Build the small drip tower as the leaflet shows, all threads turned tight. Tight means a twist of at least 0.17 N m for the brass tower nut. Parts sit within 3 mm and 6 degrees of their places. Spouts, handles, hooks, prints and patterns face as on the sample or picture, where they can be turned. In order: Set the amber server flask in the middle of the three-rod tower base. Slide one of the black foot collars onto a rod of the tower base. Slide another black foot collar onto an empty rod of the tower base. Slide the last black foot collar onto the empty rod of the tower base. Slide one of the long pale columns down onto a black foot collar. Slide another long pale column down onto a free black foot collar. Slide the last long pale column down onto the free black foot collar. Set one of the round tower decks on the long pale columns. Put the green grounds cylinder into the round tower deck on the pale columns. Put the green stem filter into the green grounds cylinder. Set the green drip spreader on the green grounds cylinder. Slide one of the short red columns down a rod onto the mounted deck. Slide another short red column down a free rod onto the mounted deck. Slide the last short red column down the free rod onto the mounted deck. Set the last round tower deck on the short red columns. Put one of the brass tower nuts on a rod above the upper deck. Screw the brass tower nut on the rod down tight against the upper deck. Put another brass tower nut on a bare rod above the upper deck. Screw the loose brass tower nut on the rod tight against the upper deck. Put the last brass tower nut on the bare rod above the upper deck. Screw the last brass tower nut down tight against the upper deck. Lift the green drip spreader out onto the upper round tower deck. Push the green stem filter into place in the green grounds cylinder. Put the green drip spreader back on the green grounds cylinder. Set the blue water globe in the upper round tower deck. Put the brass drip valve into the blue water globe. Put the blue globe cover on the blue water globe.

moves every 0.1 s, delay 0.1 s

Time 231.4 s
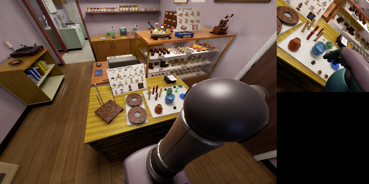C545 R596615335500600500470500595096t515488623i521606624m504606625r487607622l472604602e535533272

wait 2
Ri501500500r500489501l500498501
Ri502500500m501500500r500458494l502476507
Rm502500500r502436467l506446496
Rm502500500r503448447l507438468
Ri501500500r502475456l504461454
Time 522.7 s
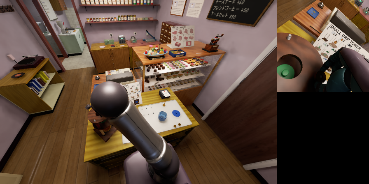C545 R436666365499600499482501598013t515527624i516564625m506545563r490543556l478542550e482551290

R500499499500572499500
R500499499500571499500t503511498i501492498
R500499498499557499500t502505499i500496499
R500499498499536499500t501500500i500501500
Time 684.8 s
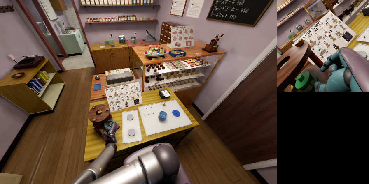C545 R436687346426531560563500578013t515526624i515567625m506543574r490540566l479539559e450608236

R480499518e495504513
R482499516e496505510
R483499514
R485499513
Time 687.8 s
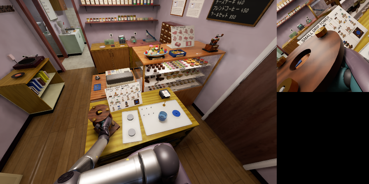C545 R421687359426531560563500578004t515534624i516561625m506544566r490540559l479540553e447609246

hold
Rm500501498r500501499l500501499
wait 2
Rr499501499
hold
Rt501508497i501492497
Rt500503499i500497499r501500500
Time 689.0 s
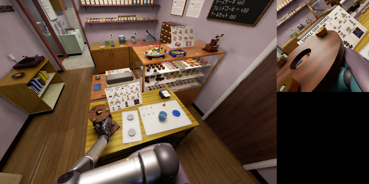C545 R420687358426531559563500578008t515531624i516564625m506545563r491542556l478542551e447609246

Rt500495500i499504500m500499507r499499503l500499503
Rm500498508r499498507l500498506
Ri500499500m500499507
R503500499m500500505r500500504l500500503
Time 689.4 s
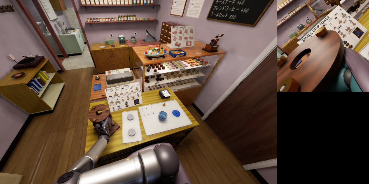C545 R420687358426531559563500578015t515526624i515569625m507543570r490540561l478540556e447609246

R506500497i500499500m500500502r500500502l501500502
R509499494m500501502r500500502
R512499491r500500502
R514499489l500500501e503500489
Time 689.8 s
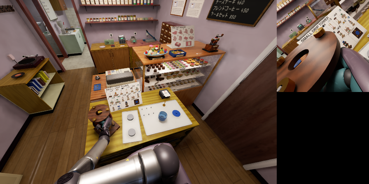C545 R422687357426531559563500578015t515526624i515568626m507543573r490540565l479539558e447609246

R517499487e504501487
R521499485
R523499482
R526499480
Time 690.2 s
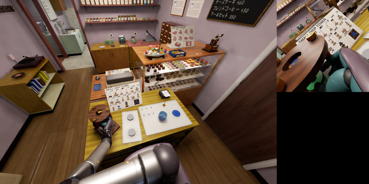C545 R428687353426531559563500578015t515526624i515568626m507544574r490540566l478539559e448609242

R527499479
R527500480e507500483
R524499481
R520500484
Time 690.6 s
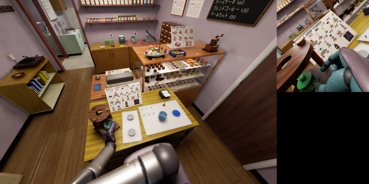C545 R436687346426531559563500578015t515526624i515568626m507544574r490540566l478539559e450608237

R516500488
R511500494
hold
hold
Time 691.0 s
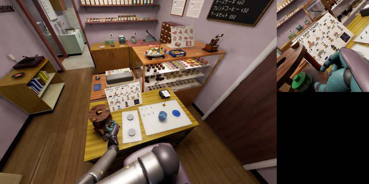C545 R441687342426531559563500578015t515526624i515568626m507544574r490540566l478539559e452607233

R501499500
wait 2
R498500503501500500500
R494500506
R488500511502501500500
R483500514502501500500
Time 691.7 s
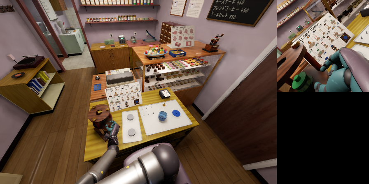C545 R440687343426531560563500578015t515526624i515568626m507544574r490540566l478539559e452608233

R480500517503501501500e494508511
R478500519503501501500e494509511
R478500518
R479500518502501500500
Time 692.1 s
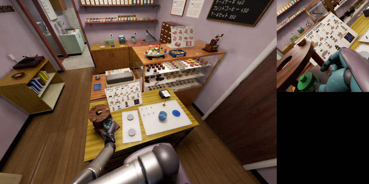C545 R434687348426529561564498577015t515526624i515568626m507544574r490540566l478539559e450610237

R481499516
R483499515
R485499512
R487500511
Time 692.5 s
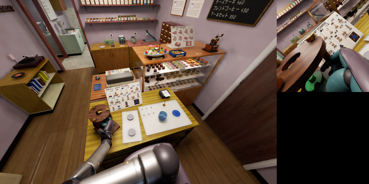C545 R426687354427527563564496577015t515526624i515568626m507544574r490540566l478539559e448611242

R489500510
R491500508
R494499506
R496499504
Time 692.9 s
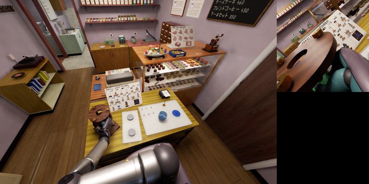C545 R422687358427528563564496576015t515526624i515568626m507544574r490540566l478539559e447612246

Re500502498
hold
hold
R501499499t500505500i500494500
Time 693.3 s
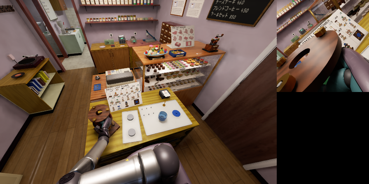C545 R421687359427528563564496576015t515526624i515568626m507544574r490540566l478539559e447613246

hold
Ri500494500
Rt500504500i501494500
Ri501494500
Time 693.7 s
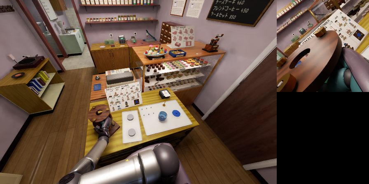C545 R421687359427528563564496577008t515530624i515563626m507544574r490540566l478539559e447613246

Rt500499500i500497500
Rt501504499i501495498
Rt501509497i501491496m500500497r500500497l501500498
Rt501513496i502489496
